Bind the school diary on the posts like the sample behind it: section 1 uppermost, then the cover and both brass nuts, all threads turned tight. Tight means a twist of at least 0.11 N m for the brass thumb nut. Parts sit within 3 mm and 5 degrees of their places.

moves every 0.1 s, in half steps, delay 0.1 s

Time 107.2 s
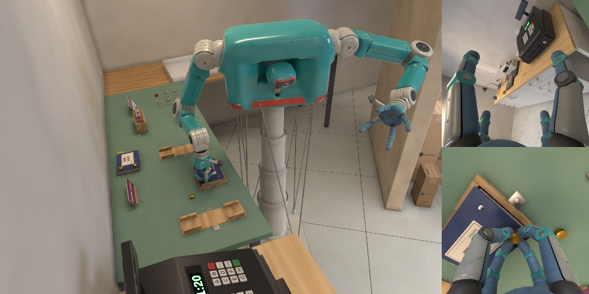C535 R463730524500600500400500493015t500487622i514500622m500515622r486500622e447683595 L622653479439512422429536561126t500573623i573500623m500427623r427500623e691631582

R506498501500618500500e599526510
R506498501498618500500
R506498501498618500500i479499486m499480487r520499487
R506496501498616498500e600510489
R506496499498616498500
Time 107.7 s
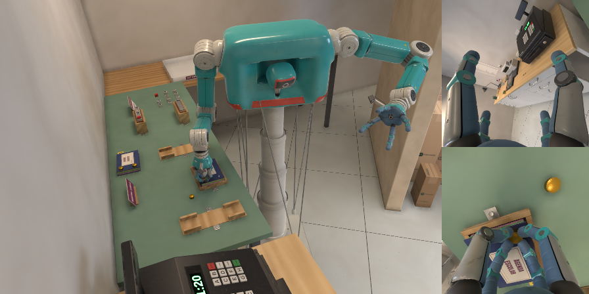C535 R463730525500600500448500586014t500486622i514500622m500514622r486500622e474688595 L622653479439512422429536561126t500573623i573500623m500427623r427500623e691632582

R506498499500610500500e591498477
R506496499500570500500i479499487m499481489r520499488
hold
Ri479499487r519499488
Ri479499487r519499488
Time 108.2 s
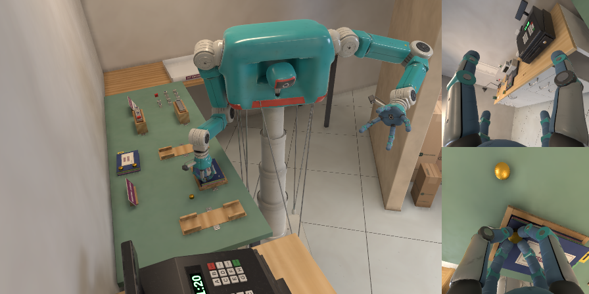C535 R463730525500600500510500600015t500486623i514500622m500514621r486500622e486687592 L622653479439512422429536561126t500573623i573500623m500427623r427500623e691631582

Rt500512493i483499491m500486492r515499491
R506496499500502500500t500504498i494500498m500495498r505500498
R506498499500504500500t500499500i501500500m500501500r499500500
R506496499500498498500t500498500i502500500m500502500r498500500
R506496499498488498500t500497500i503500500m500503500r497500500
R503498497498476500500t500497499i503500499m500504500r496500500
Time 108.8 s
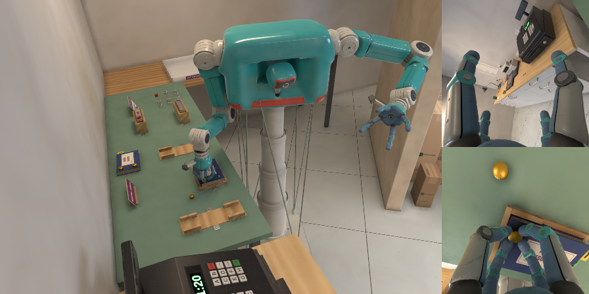C535 R463729525500600501511499599019t500483623i517500623m500515622r485500622e486687592 L622653479439512422429536561126t500573623i573500623m500427623r427500623e691631582

R503498497500462500500m500503500r497500500
R502498498500432500500e442504513
R500498498500402500500t500499500
R500498500500388502500e403498516
R500498502500386502500
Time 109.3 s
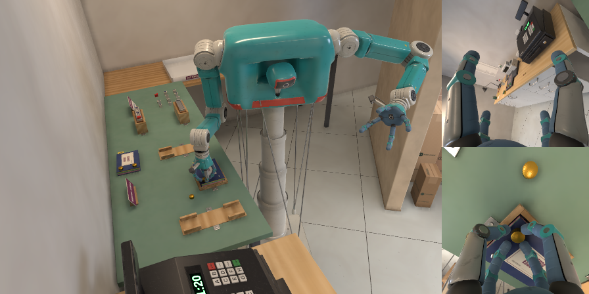C535 R463730525500600500452500588025t500480622i520500622m500519622r482500622e470687595 L622653479439512422429536561126t500573623i573500623m500427623r427500623e691631582

R500498502502384500500
R500498500502384500500m500499500e398478495
R500498500502386500500
R500498500500386500500
R500496500500386498500m500498499
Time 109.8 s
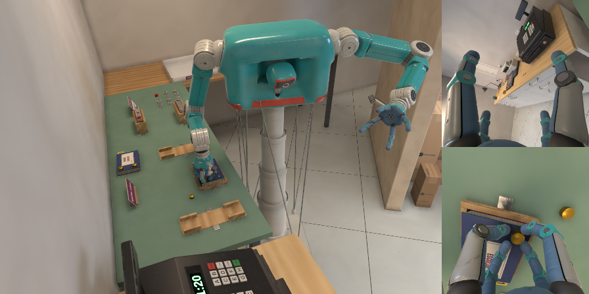C535 R463730525499600500400499500026t500480622i520500622m500520622r482500622e444682594 L622653480439512422429536561126t500573623i573500623m500427623r427500623e691631582

R500496500502386500500
R500498500502386500500m500497499e416458464
R498498500502386500500
R498496500502386500500
R500496500502386500500
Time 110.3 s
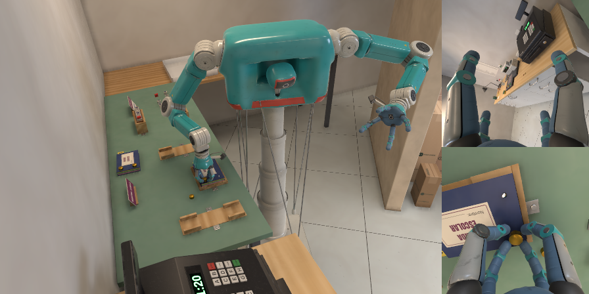C535 R463730525499600500452500412025t500480622i520500622m500518622r481500622e423670585 L622653479439512422429536561126t500573623i573500623m500427623r427500623e691632582

R500498500500386500500
R498498500500386500500m500500499
R498496500502384500500m500501500
R500496500502384500500
R500498500502386500500t500499500
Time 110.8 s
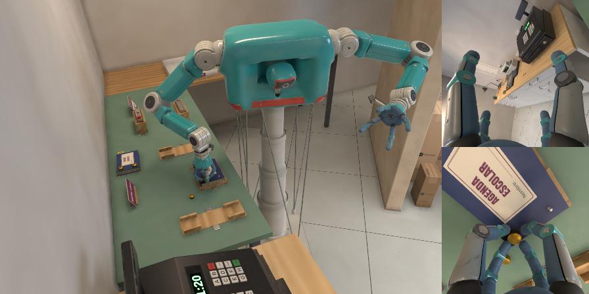C535 R463730525500600500555500416024t500480622i520500622m500518621r481500622e411658572 L622653480439512422429536561126t500573623i573500623m500427623r427500623e691632582

R498498500502386500500m500502501r499500500
R498498500502386500500i501500501
R498496500500386500500t500499501m500502501r498500501
R500496500500386498500m500502501
R500498500502384500500m500502501r498500501
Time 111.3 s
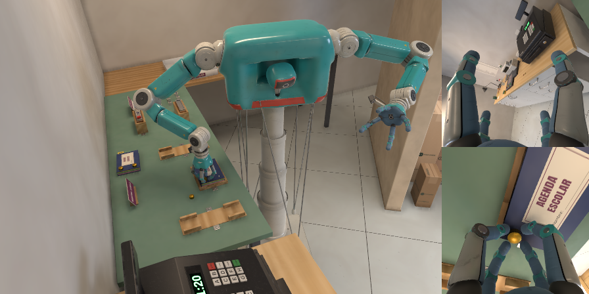C535 R463730525500600500600500508028t500479623i521500623m500520622r480500622e406648561 L622653479439512422429536561126t500573623i573500623m500427623r427500623e691632582

R500498500502384500500
R500498500500392500500
R498496500500432500500
hold
hold
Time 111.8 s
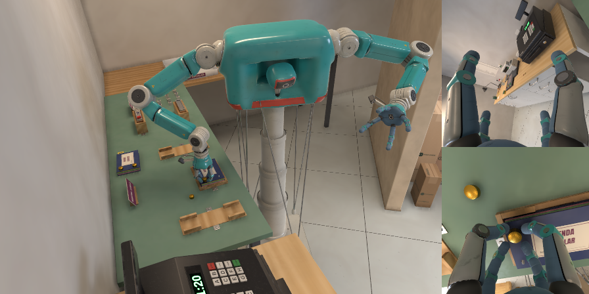C535 R463730525500600500561500579029t500478623i521500623m500521623r479500623e405642555 L622653479439512422429536561126t500573623i573500623m500427623r427500623e691632582

hold
R500498500500496500500t500505500i496500500m500496500r504500500
R500498500500494500500i495500500m500495500r505500500
R500500502500498500500t500506500i495500500
R500500502500512500500t500505500i495500500m500495500r505500500
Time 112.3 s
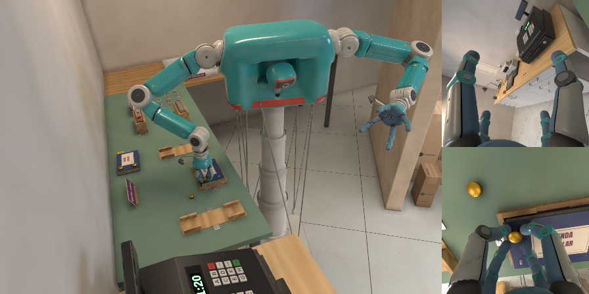C535 R463730525500600500559500581021t500483623i517500623m500517623r482500623e405642554 L622653479439512422429536561126t500573623i573500623m500427623r427500623e691632582

R500500502500554500500t500502499i498500499m500498499r501500499
R500498502500594500500t500506497i492500496m500492496r508500496
R500498502500614500500t500512493i484500491m500484491r516500491
R502498502498618500500t500517490i478500486m500478486r522500486
R502498502498618500500i479500487m500479487r521500487e512538544
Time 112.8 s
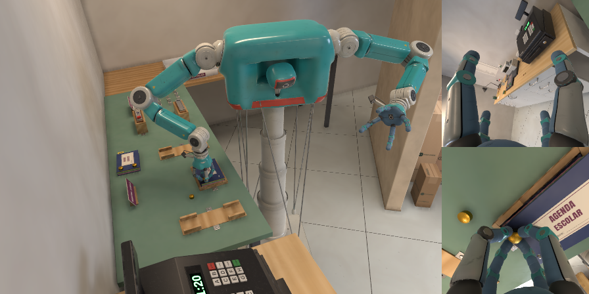C535 R463730525500600500599500513015t500485623i514500622m500514622r485500622e406648561 L622653479439512422429536561126t500573623i573500623m500427623r427500623e691632582

R502496502498616500500i480500488m500480488
R502496502500618500500r520500488
R502498502500618500500t500515491
R502498502498618500500
R502498502498618500500
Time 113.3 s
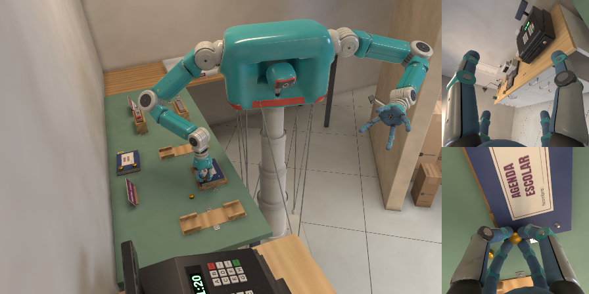C535 R463730525500600500557501418015t500486622i514500622m500514622r485500622e411658573 L622653479439512422429536561126t500573623i573500623m500427623r427500623e691631582

R504496501498618498500e541550552
R505496503498618498500
R505498503498618500500
R504498501500618500500
R506498501500618498500
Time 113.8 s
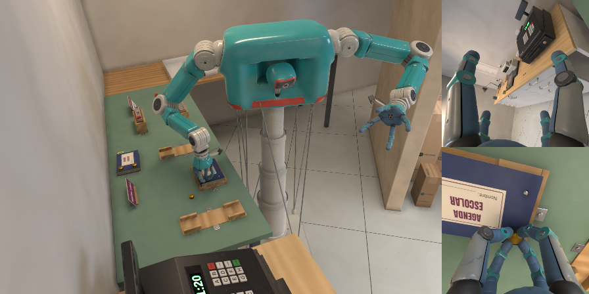C535 R463730524500600500453500412015t500486622i514500622m500514622r485500622e424671586 L622653479439512422429536561126t500573623i573500623m500427623r427500623e691632582

R506498501498618500500
R505498503498618500500
R504500501500618498500
R504500501500618498500
R505500503500620500500
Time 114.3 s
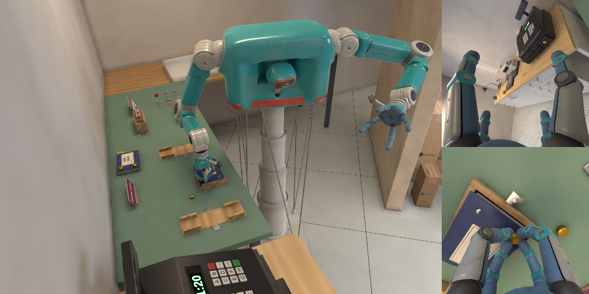C535 R463730524500600500400500501015t500487621i513500621m500515622r485500622e446683594 L622653479439512422429536561126t500573623i573500623m500427623r427500623e691632582

R507500503500620500500e599526512
R504500501500618500500t500512493m499477486r521500487
R502500502498618500500t500509495m499475485r520500488
R501500504500618500500t500506497i480501488m499474484r519501489e603510493
R502504502500620498500t500507496m500475485
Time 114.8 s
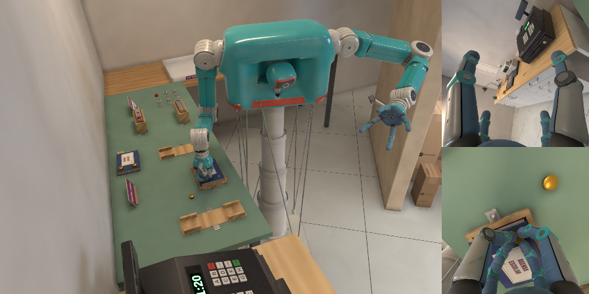C535 R463729525500600500456500590009t500492619i513500621m500514621r489500620e473688595 L622653480439512422429536561126t500573623i573500623m500427623r427500623e691631582

R504508501500612498500t500506497i483500491m500482491r514500492e594500482
R504508501500570500500t500507496i482500490m500481490r515500491
R507508503502528500500i481500489m500480489r517500490
Rt500508495i481500488m500479488r517500489
hold
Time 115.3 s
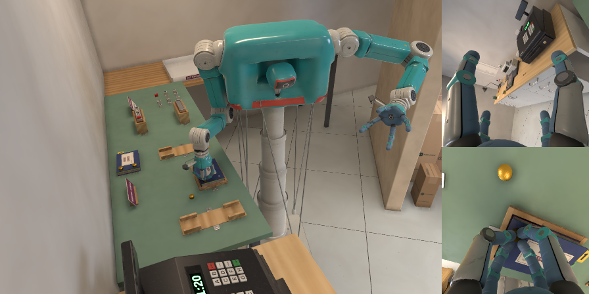C535 R463729525499600500508500600009t500492620i512500621m500514621r488500620e485688592 L622653480439512422429536561126t500573623i573500623m500427623r427500623e691632582

R507508503m500480488
R507508503500504498500t500503498i487500493m500486493r511500494
R507508503500506498500t500494502i499500499m500498499r499500500
R507508503502500498500t500487504i508500502m500507502r491500503
R506508501502490498500t500486504i510500502m500509502r489500503
R506508501502480500500t500484505i511500503m500510503r488500504
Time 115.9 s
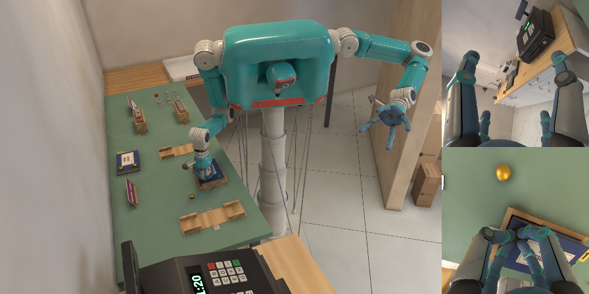C535 R463729525500600500508500600015t500486621i514500621m500515621r485500621e485688592 L622653480439512422429536561126t500573623i573500623m500427623r427500623e691632582

R504506501500466500500t500494501i511500504m500507502r494500501
R502504500500434500500t500499500i512500505m500502501r498500500e444500515
R500504498502402500500i511500504r501500500
R500498498502390500500t500502500i501500501m500499500r501500500
R502496500500388498500i497500499e404492510
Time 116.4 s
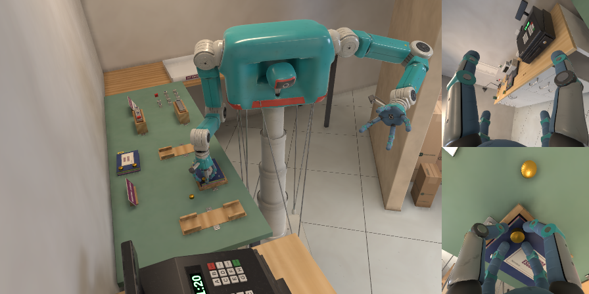C535 R463730525499600501453499588032t500477623i527500625m500523624r478500623e470687595 L622653480439512422429536561126t500573623i573500623m500427623r427500623e691631582

R502496500500388498500i495500499
R500498502502390500500i496500499
R500498500500390500500e406474491
R500498500500390500500
R498498500500390500500
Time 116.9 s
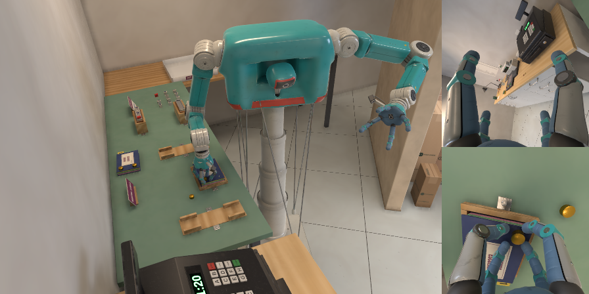C535 R463730525500600500400500504030t500479624i522500624m500522624r478500623e444682594 L622653479439512422429536561126t500573623i573500623m500427623r427500623e691631582

R498498500502398500500
R500498502502434500500
hold
hold
R500496500
